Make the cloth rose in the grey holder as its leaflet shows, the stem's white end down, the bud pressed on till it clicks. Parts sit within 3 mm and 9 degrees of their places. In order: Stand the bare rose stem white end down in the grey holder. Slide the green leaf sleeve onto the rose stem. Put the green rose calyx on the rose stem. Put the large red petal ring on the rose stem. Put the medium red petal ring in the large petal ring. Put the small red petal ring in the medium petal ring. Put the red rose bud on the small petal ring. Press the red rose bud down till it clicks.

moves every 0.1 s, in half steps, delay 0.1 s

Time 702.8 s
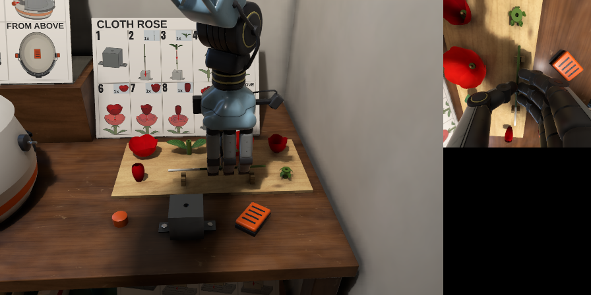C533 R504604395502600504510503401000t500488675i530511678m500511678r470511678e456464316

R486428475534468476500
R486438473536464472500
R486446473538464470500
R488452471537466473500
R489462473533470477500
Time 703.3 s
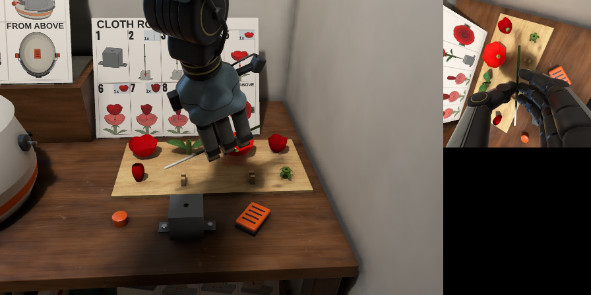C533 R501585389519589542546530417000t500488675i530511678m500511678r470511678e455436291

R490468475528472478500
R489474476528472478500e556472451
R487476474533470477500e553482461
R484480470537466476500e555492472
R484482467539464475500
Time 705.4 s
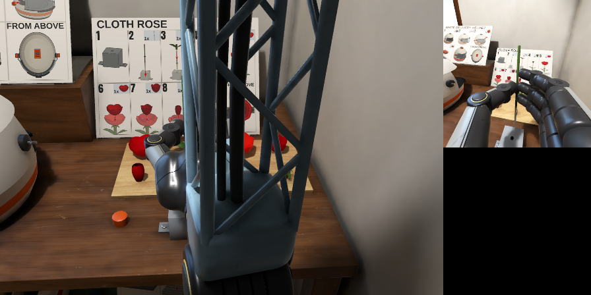C533 R487567364476500597597501524000t500488675i530511678m500511678r470511678e498451292

R498514494
R496526485
R496534485
R497532490499500498500
R499522496
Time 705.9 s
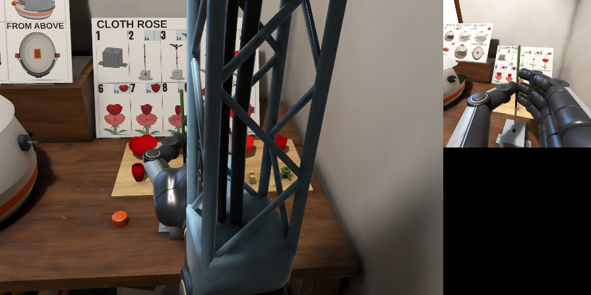C533 R486573361476500597597500524000t500488675i530511678m500511678r470511678e500456295

hold
hold
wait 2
R500504500
R500510500
R500512500
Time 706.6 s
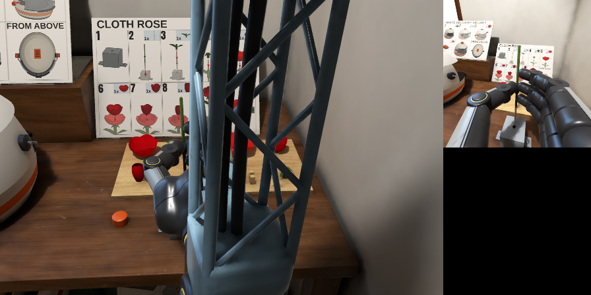C533 R486575361476501597597500524000t500488675i530511678m500511678r470511678e502458296

R500512500
R499510498
R500510500
R500510500
R500512500
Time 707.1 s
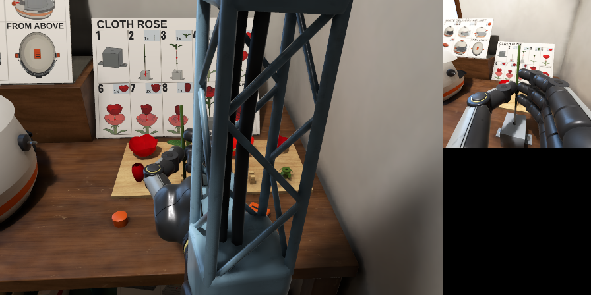C533 R486578361476501597597500524000t500488675i530511678m500511678r470510678e503462298

R500512500
R500512500
R500512500
R500512500
R500512500
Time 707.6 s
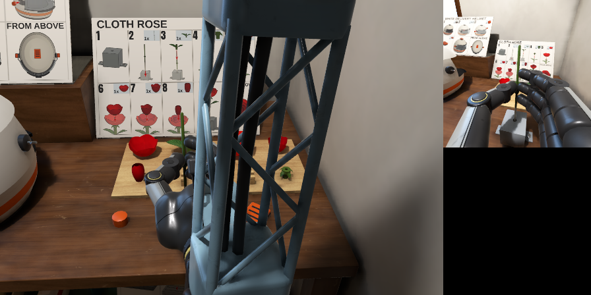C533 R486581361476501597597500524000t500488675i530511678m500511678r470510678e504465300

R500512500
R500512500
R500510500
R500510500
R500512500
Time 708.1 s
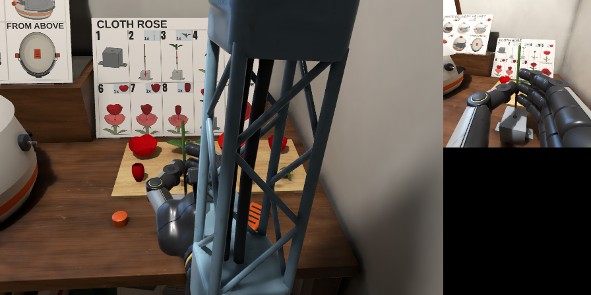C533 R486585361476501597597500524000t500488675i530511678m500511678r470510678e506468302

R500512500
R500512500
R500510500
R500510500
R500508500
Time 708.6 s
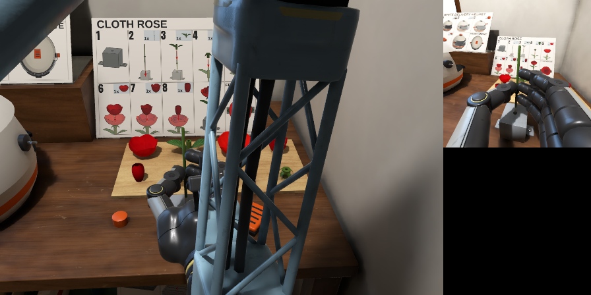C533 R486587361476501597597500524000t500488675i530511678m500511678r470510678e507471303

R500500500
hold
hold
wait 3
R500500500500498500500t500509496i500494497m500494497r500494497
Rt500504499i500498499m500498499r500498499
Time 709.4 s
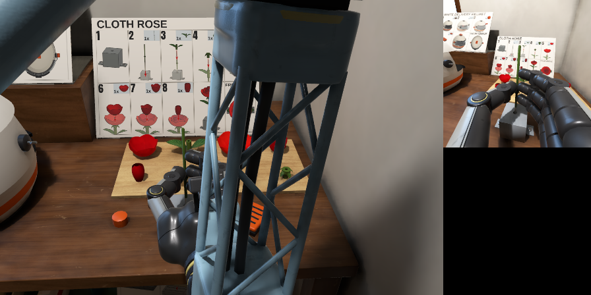C533 R486588361476501597597500524000t500488675i530511678m500511678r470510678e507471303

Rt500499500i500501500m500501500r500501500
R500498497
R503488490i500501500m500501500r500501500
R506474478t500499500i500501500m500501500r500501500
R510448467503496495500t500498500i500503500m500503500r500503500
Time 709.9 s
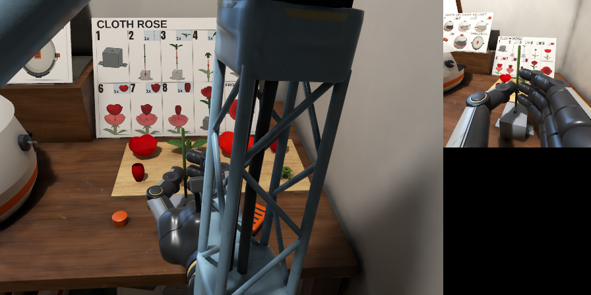C533 R487587360475501597597500525002t500487676i530512678m500512678r470512678e507470302

R510424464507490487500t500493500i500506500m500506500r500506500
R508402481513482472500t500490500i500509500m500509500r500509500
R502392503518476458500t500488500i500511500m500511500r500511500e446408451
R497396532518474448500t500488500i500511500m500511500r500512500
R492412557511476443500t500490500i500508500m500509500r500509500
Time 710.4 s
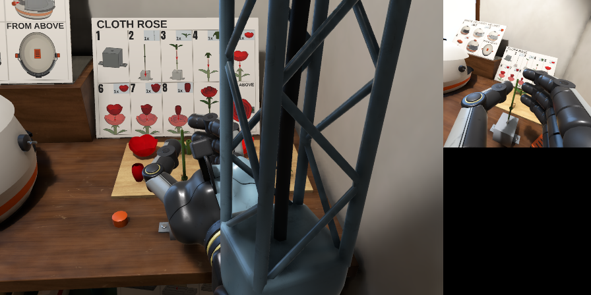C533 R488566354464499593591479535020t500478676i530521678m500521678r470521678e501451291

R491436576500480439500t500494500i500505500m500505500
R489458587490482439500
R489480593477486442500
R490498594467488445500
R493512592461490447500
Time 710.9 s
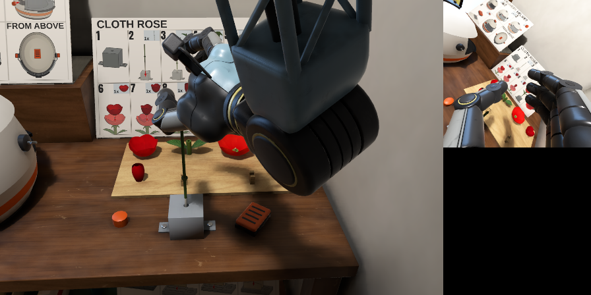C533 R485552374451525584559439552038t500468676i530530678m500529678r470530678e478432280

R493524589456492450500
R494534581458494456500e433506527
R493542572461492460500
R492550565462492464500
R494560561461492467500
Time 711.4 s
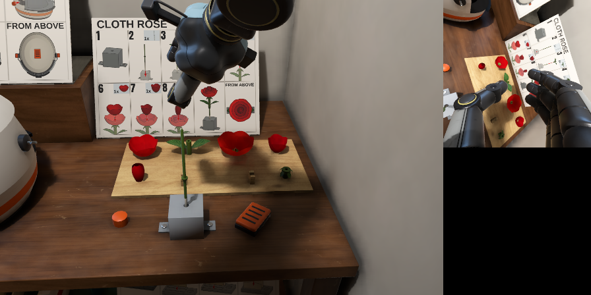C533 R484560396463570562526444579038t500468676i530530678m500530678r470530678e461431284

R493570559461490470500
R491574553462490471500
R490572546465492474500e442586581
R494568541467492477500
R495570539468492479500
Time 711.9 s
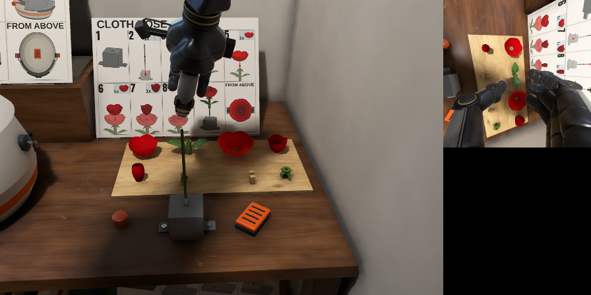C533 R482577410481593531505470595038t500468676i530530678m500530678r470530678e445450305

R492570539470492481500
R491564537472492481500e475604563
R498552530476492483500e481594550
R499540521483494488500e477580538
R496522511491498495500
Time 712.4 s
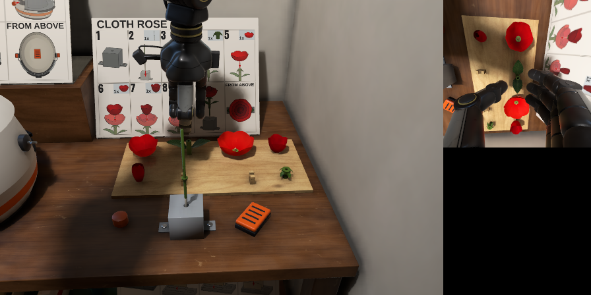C533 R482593419497600504494496600038t500468676i530530678m500530678r470530678e436476322

R497508502498500497500
R502498499
hold
hold
hold
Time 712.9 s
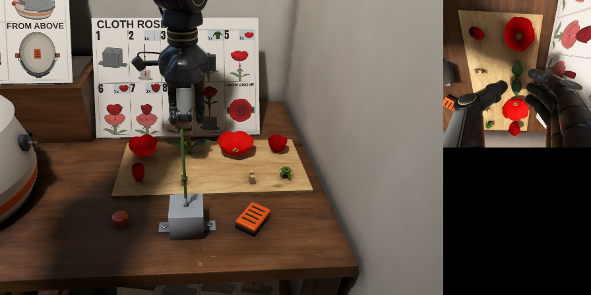C533 R481596421500600499493501600038t500468676i530530678m500530678r470530678e434482325

R501512502t500502500i500498500m500498500r500499500e492516506
R502528503i500499500m500499500e486532511
R501542504t500506498i500497499m500497499r500497499e490536513
R502546503500498500500t500501500i500499500m500499500r500501500
R504540502t500503499i500498500m500498500r500499500
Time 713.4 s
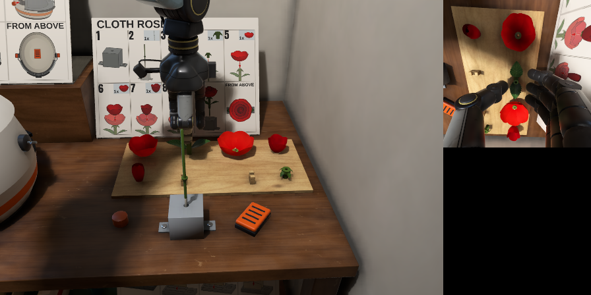C533 R481601421500600499493501600034t500471676i530528678m500528678r470529678e432488327

R503534500t500499501i500500501m500500501
R501518502
R500506500
hold
hold
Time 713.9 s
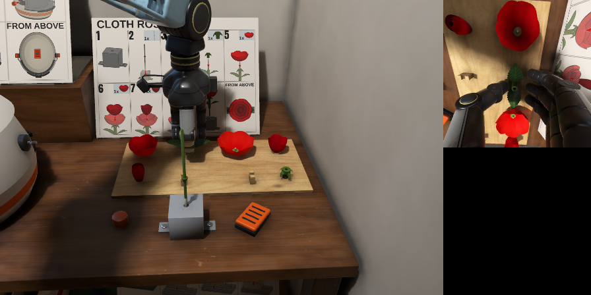C533 R482608422500600499492501600034t500471676i530528679m500528679r470528678e432492328

hold
Rt500502500i500497500m500497500
R502500499t500505500i500494500m500494500r500496501
Rt500505500i500494500m500494500
Rt500505500i500494500m500494500r500495500
Rt500505500i500494500m500494500r500494500
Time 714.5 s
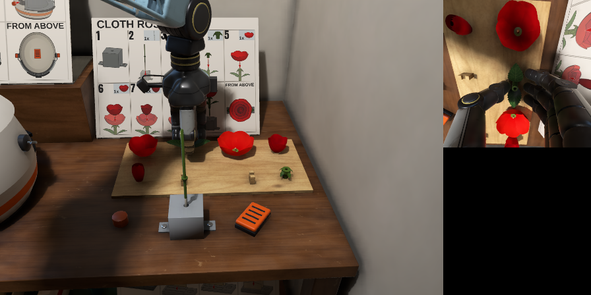C533 R482608422500600499492501600022t500476676i530521679m500521679r470524678e432492328

Rt500505500i500494500m500494500r500494500
Rt500505500i500494500m500494500r500494500
Rt500501500i500498500m500494500r500499500
Rt500500499i500499499m500494499
Rm500494499
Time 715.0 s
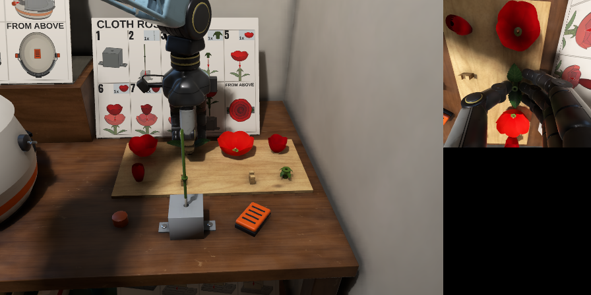C533 R482608422500600499492501600011t500478676i530517679m500512678r470520679e432492328

Rt500502499i500497499m500499499r500497499
Rt500506498i500496499m500499499r500496498
Rt500509498i500495499m500498499r500495499
Rt500510497m500497499r500495499
hold
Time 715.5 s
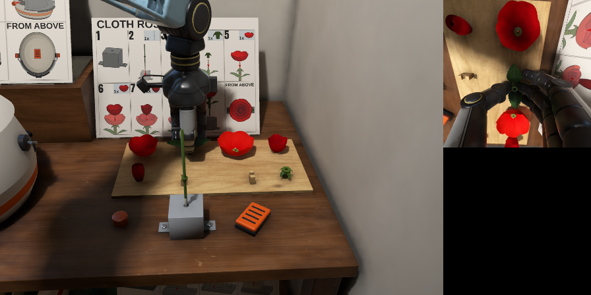C533 R482608422500600499492501600009t500479676i530516679m500511678r470519679e432492328

Ri500495498m500496499
R500498500r500495498
R500488500
R500472500
R500456500
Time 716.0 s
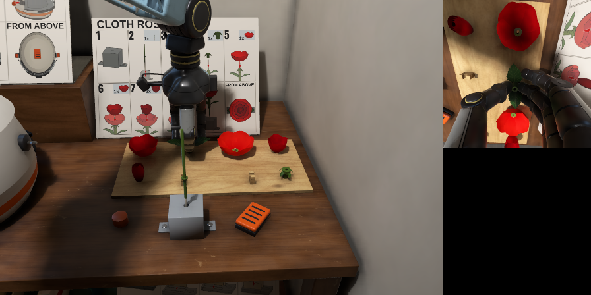C533 R482606422500600499492501600008t500479676i530516678m500511678r470519678e432491328

R500442497
R503426488
R505414471e495432471
R509412453
R511418436
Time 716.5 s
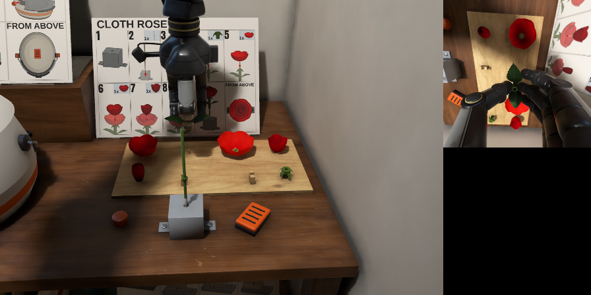C533 R483586416500600500492500600008t500479676i530516678m500511678r470519678e430475321

R510426429498502501500
R512428425
R514428423
R512430422e493426442
R513434419
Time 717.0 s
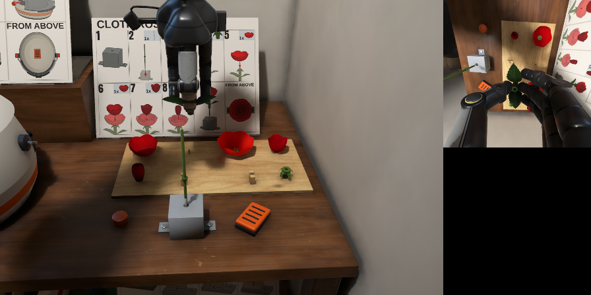C533 R486569398499600501493499600008t500479676i530516678m500511678r470519678e426458310

R516440416
R514450418
R512460422
R510472439
R508484458e502472470
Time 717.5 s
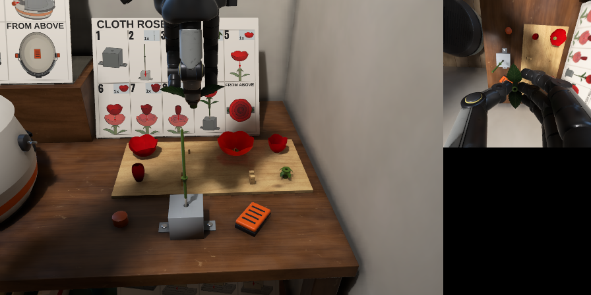C533 R489555377499600501493499600008t500479676i530515678m500511678r470519678e425441293

R504494479
hold
hold
hold
hold
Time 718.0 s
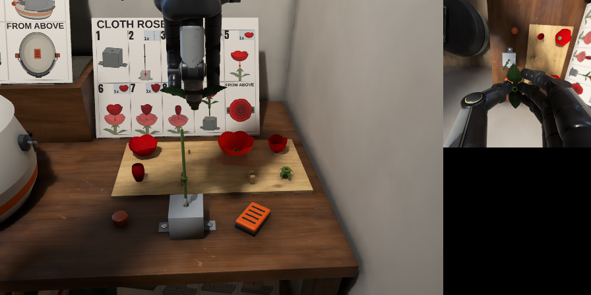C533 R490553373499600499493500600008t500479676i530515678m500511678r470519678e425437290

R495502491499504498500
R490504480497506500500
R483504468496508498500e471498489
R482504464496510498500e457504490
R484512470496508498500e464508496
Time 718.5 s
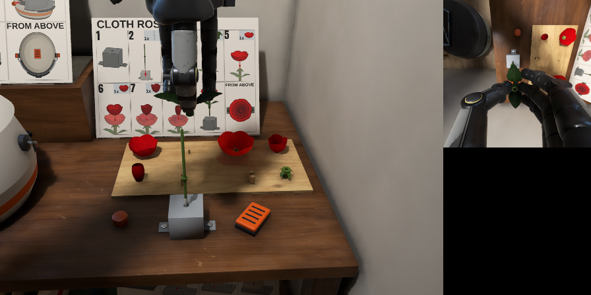C533 R488554368500600497498503600008t500479676i530515678m500511678r470519678e422436288

R491516482497506500500
R498510491
hold
hold
hold
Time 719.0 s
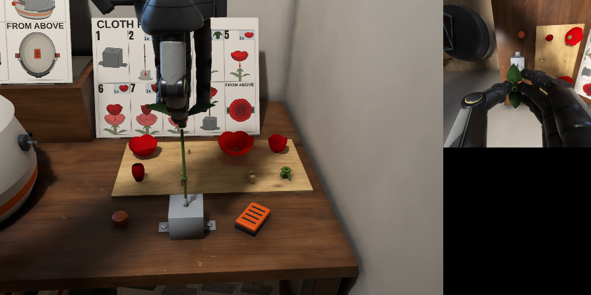C533 R486556364501600496502504600008t500479676i530515678m500511678r470519678e417437287

R500502500
R500502500
R500504500
R500508500
R500510500
R500512500
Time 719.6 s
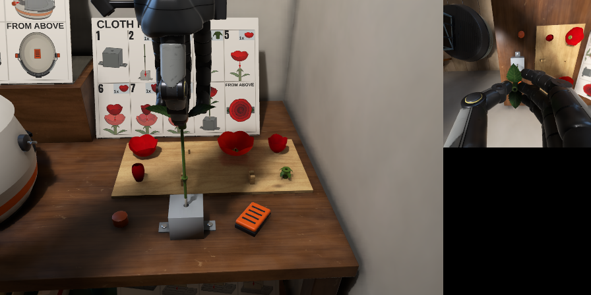C533 R486558364501600496502504600008t500479676i530515678m500511678r470519678e417438288

R500512500
R500508500
hold
hold
R500512500
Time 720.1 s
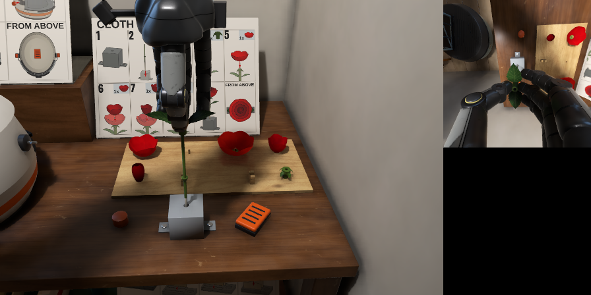C533 R486560364501600496502504600008t500479676i530515678m500511678r470519678e417439289

R500528500i500496499m500496498
R500540500
R501542502
R500546500
R500546500
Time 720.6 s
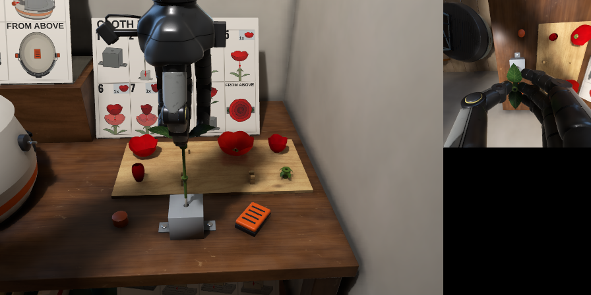C533 R486568365500600496502504600008t500479676i530516678m500511678r470519678e417443294

R500546500e505516519
R500544500e506516518
R500536500e504514515
R500524500e500510510
R500512500e501504504
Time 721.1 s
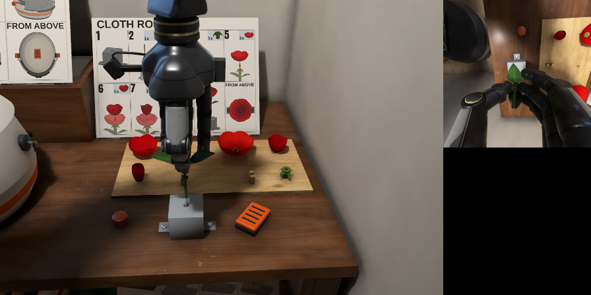C533 R486579365500600496502504600008t500479676i530516678m500511678r470519678e417447298

hold
hold
hold
hold
Rt500506498i500497499m500497499r500496499
R500500500500498500500t500502500i500499500m500499500r500499500
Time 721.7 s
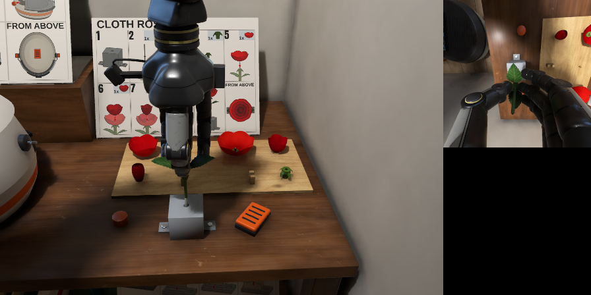C533 R486581365500600496502504600008t500479676i530516678m500511678r470519678e418447298

Rt500499500i500501500m500501500r500501500
R500496500
R500482500i500501500m500501500r500501500
R500462500t500499500i500501500m500501500r500501500
R500434500t500497500i500503500m500503500r500503500
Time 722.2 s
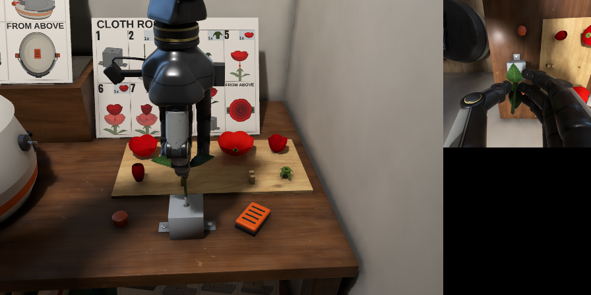C533 R486578365500600496501504600011t500478676i530517679m500512678r470520679e417446296

R503410500t500493500i500508500m500508500r500506500e499464463
R508398504t500491499i500510499m500515500r500509499e506462462
R520404512t500494499r500506499e513474475
R550444535r500503500e530506515
R578488554t500500501i500502500e548536554
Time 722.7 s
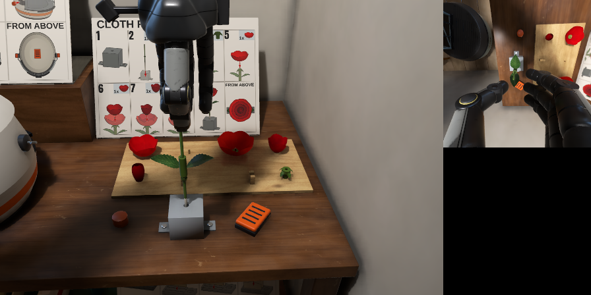C533 R487557366501600497501503600032t500470676i530526678m500525678r470528678e418438289

R591526564e559554573
R588542561503498500500t500501500r500499500
R582558553506496501500
R575572548506496501500
R569582545507496499500
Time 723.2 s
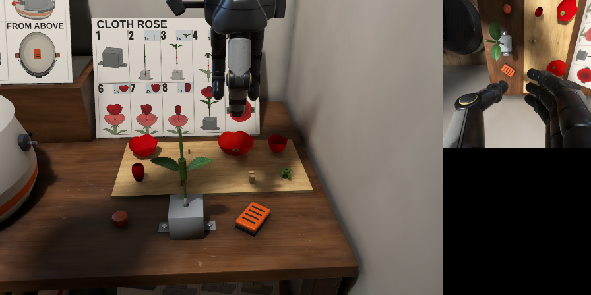C533 R509562381500600497500503600035t500470676i530528678m500528678r470528678e433451305

R565584543509496498500
R563586542510496500500e560558542
R562588540508496501500e565560538
R561584539507496499500e560562534
R554576537507496499500
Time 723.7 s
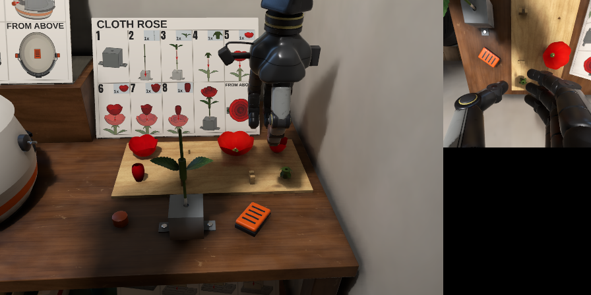C533 R526584393499600501496498600034t500470676i530528678m500528678r470528678e449469319

R542558531507496499500
R530540519507498499500
R512520509
hold
R500500500
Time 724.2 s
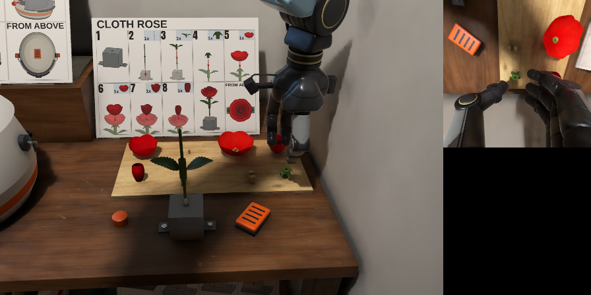C533 R536598399499600505493494600034t500470676i530528678m500528678r470528678e458480324

hold
hold
R500514497t500501500i500499500m500499500r500498500
R501530494r500499500
R501546494t500504499i500498499m500498499r500498499
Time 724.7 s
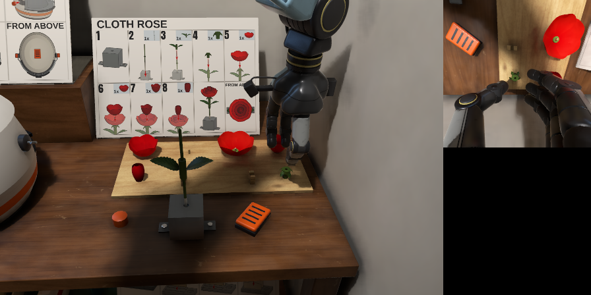C533 R536600399499600506493494600034t500470676i530528678m500528678r470527678e458480324

R501550494t500499500i500501500m500501500r500499500
R501544494t500502500i500499500m500499500r500498500
R501536494t500504499i500498500m500498500r500497500e507514505
R499520498t500507498i500496499m500496499r500497499e507506502
Rt500499500i500501500m500501500r500501500
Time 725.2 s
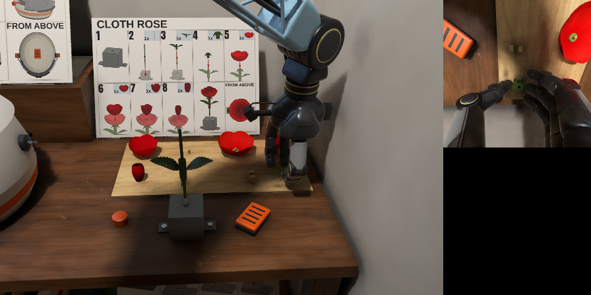C533 R536611398499600506493494600027t500475675i530525677m500525677r470524678e460486326

Ri500501501m500501501
Ri500501501
Rt500498501
hold
Rt500500501i500498500m500498500r500499501
Rt500504500i500495500m500495500r500496500
Rt500508500i500492500m500491500r500492500
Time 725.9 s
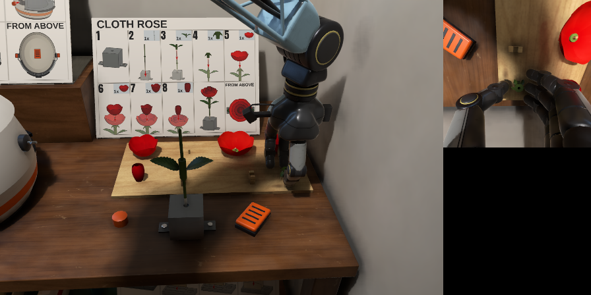C533 R536611398499600506493494600030t500472676i530525678m500525678r470525678e460486326

Rt500510500i500495500m500495500r500495500
Rt500505500i500495500m500499500r500495500
Rt500505500i500495500r500495500
Rt500501500i500499500m500496499r500499500
Rt500504498i500499499m500494498r500499499
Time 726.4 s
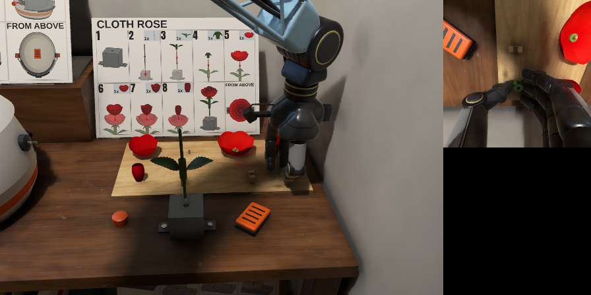C533 R536611398499600506493494600017t500481676i530516678m500522679r470517678e460486326

Rt500506497i500498499m500493498r500498499
Ri500498499r500498499
Rt500506498i500497499m500492498r500497499
hold
R500496500m500491498
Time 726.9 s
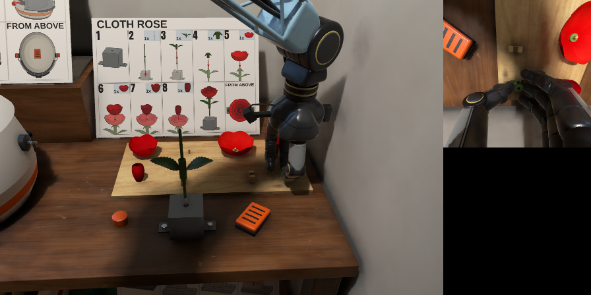C533 R536611398499600506493494600014t500483675i530514677m500521679r470514677e460486326

R500486500
R499472498m500490497
R499454498i500499500r500499500
R499440498
R488424491
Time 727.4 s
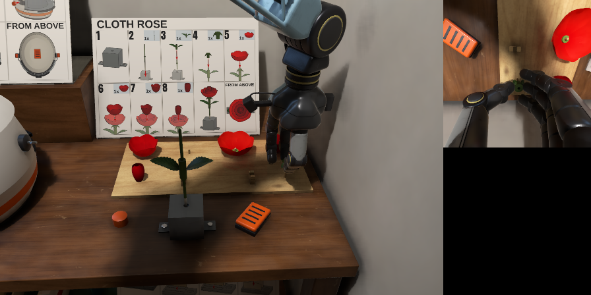C533 R536602398500600506493494600014t500483675i530513677m500521679r470513677e458481324

R472412484e471438472
R452414474e457428465
R439422464e446426461
R432428462e440430458
R429428461e440432453
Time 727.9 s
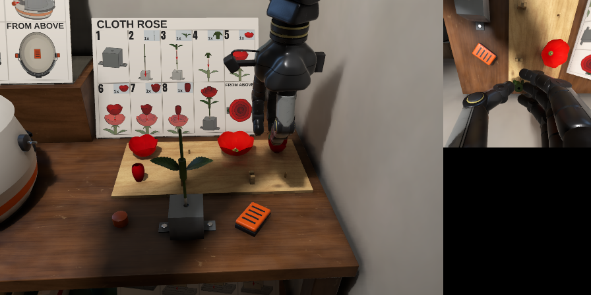C533 R525582391500600507493493600014t500483675i530512677m500521679r470513677e449466317

R428430460e442434449
R427432458e442438446
R426436457e443442443
R423442456e446444441
R423450456e450448440
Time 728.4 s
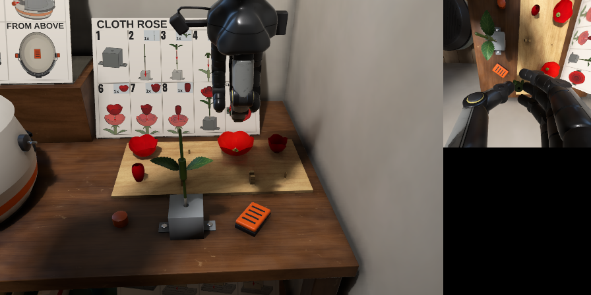C533 R503563379500600507493493600014t500483675i530512677m500521679r470513677e430444298

R428460460e456456443
R443474469e467470457
R461486480
R481494489
hold
